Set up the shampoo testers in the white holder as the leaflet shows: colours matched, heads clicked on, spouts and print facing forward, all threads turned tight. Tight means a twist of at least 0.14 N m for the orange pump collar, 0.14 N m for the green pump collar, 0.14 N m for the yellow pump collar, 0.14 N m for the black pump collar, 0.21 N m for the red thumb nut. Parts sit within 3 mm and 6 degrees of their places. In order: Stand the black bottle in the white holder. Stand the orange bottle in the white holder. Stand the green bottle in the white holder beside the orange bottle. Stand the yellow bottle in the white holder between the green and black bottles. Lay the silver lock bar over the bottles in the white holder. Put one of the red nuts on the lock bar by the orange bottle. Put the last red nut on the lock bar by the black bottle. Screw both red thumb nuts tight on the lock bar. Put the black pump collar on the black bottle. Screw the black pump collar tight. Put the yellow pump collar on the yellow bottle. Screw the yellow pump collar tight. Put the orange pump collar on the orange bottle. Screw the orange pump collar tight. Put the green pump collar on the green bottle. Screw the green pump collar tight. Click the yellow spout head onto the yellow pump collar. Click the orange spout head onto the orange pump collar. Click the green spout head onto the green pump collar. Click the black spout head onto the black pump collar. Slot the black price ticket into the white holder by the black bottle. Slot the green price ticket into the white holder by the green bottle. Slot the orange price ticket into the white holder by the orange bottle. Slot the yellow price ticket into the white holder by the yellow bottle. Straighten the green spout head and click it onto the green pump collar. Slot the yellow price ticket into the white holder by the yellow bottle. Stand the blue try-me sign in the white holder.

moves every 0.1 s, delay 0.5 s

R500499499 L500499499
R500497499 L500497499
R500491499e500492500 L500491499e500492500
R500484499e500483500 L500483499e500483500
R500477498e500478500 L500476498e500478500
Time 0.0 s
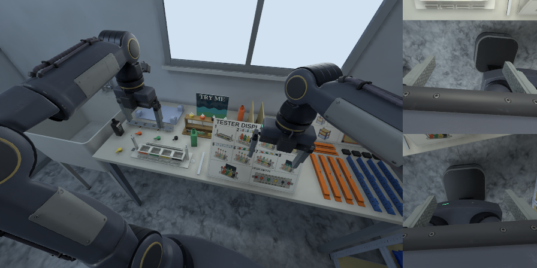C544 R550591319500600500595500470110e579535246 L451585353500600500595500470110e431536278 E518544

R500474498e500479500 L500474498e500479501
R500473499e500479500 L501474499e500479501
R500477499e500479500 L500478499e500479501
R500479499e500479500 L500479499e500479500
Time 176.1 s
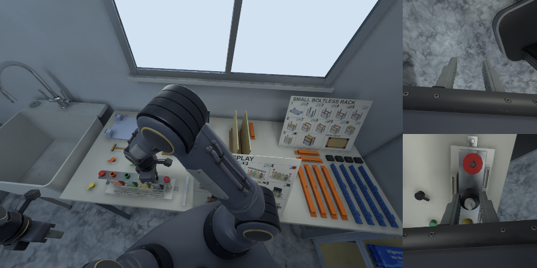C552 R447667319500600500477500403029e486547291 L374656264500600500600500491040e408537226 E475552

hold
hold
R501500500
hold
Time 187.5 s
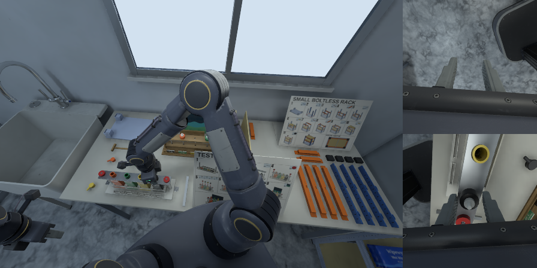C552 R447668319500600500459500591039e503554325 L374656264500600500600500491040e408537226 E475552

R502499499500441500500
R502499499500442500500
R501500500500441500500
R501500500500441500500
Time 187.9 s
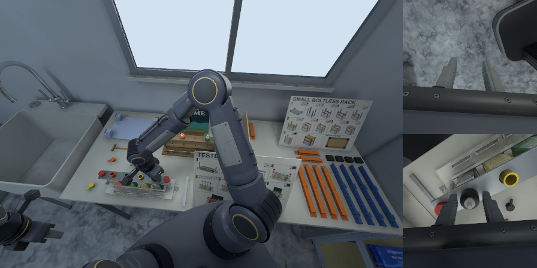C552 R447668319500600500404500529039e506559333 L374656264500600500600500491040e408537226 E475552

R501500500500442500500e506517514
R501499499500454500500
R501500499500476500500
hold
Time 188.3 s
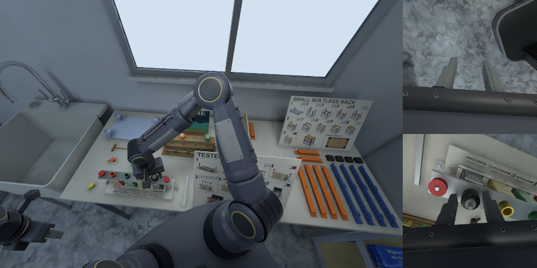C552 R447668319500600500421500438039e509565338 L374656264500600500600500491040e408537226 E475552

hold
hold
R501499500500500500482
hold
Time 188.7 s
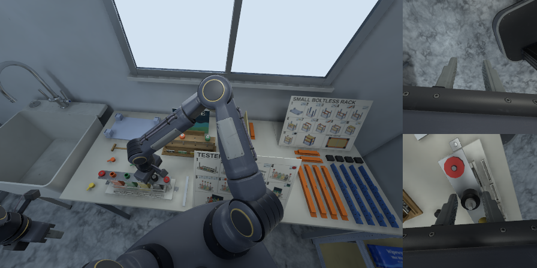C552 R447668319500600500463500407039e510570342 L374656264500600500600500491040e408537226 E475552

hold
hold
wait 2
R502500499500513501500
R502500499500537501490
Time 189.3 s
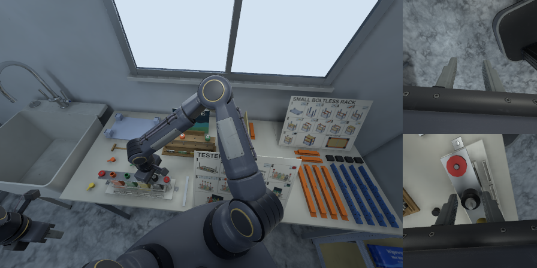C552 R447668319500600500464500407034e510570342 L374656264500600500600500491040e408537226 E475552

R501500499500554500500
R501500500500559500500
R501500500500560500500
R501500500500560501500
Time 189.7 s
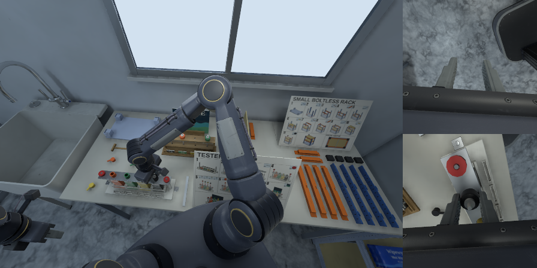C552 R447668319500600500451500413029e510569342 L374656264500600500600500491040e408537226 E475552

R501500500500559501500e494489488
R501500500500560501500
R501500500500560500500
R501500500501561500500
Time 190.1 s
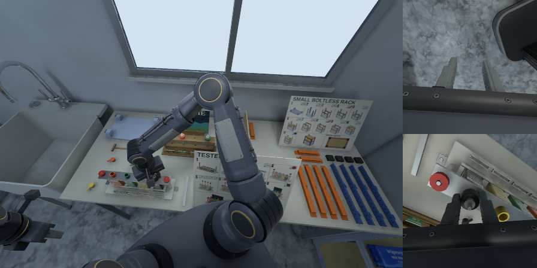C552 R447668319500600500405500470029e508563337 L374656264500600500600500491040e408537226 E475552

R501500500501560500500
R501500500501560500500
R501500500501560500500
R502500500501561501500
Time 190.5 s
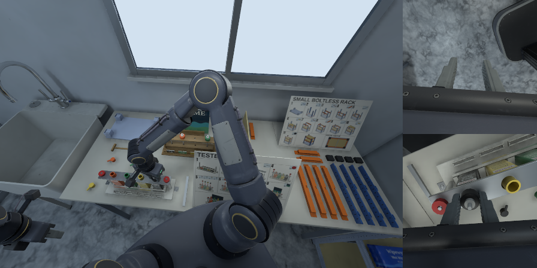C552 R447668319500600499415500553029e505558331 L374656264500600500600500491040e408537226 E475552

R502500500501560501500
R501500500500560500500
R501500500500560500500
R501500500501561500500
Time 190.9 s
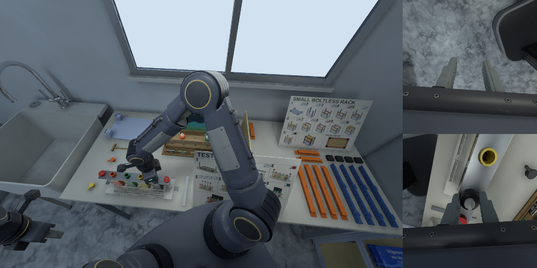C552 R447668319501600500486500599029e501553323 L374656264500600500600500491040e408537226 E475552

R502500500501560500500
R502500500500559500500e490496481
R502500500500560500500
R501500500500560500500
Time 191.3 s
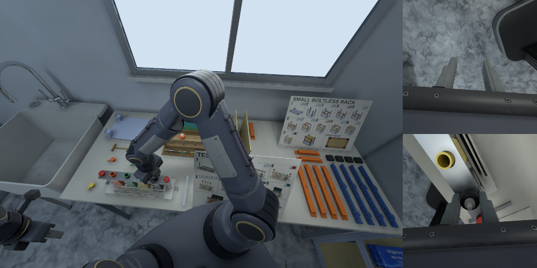C552 R447669319500600499568500574029e497549314 L374656264500600500600500491040e408537226 E475552

R501500500500560500500
R501500500501560500500
R501500500501556500500
R501500500501549500500
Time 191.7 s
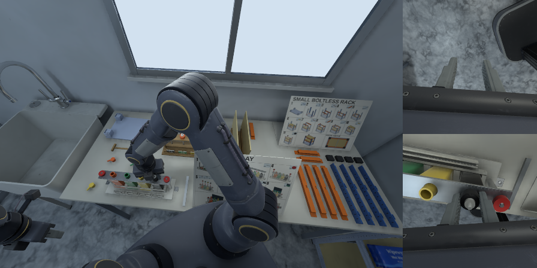C552 R447669319500600500599500485029e493547305 L374656264500600500600500491040e408537226 E475552

R501500500500538500500
R501500500500529500500
R501500500501519501500
hold
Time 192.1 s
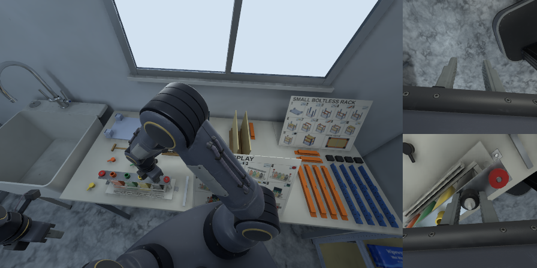C552 R447669319500600500562500422029e487547295 L375656264500600500600500491040e408537226 E475552

hold
R502500500500501500500
hold
hold
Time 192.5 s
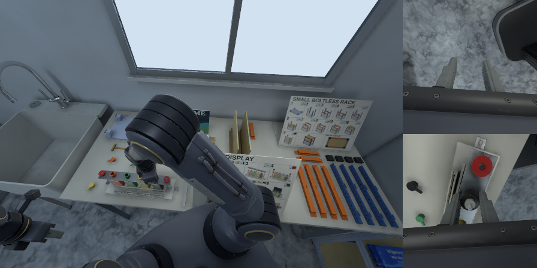C552 R447669319500600500523500403029e485548290 L375656264500600500600500491040e408537226 E475552

R501500500500508500500e499501499
R501500500500516500500
R501500500500517500500
R501500500501513500500
R501499500501508500500
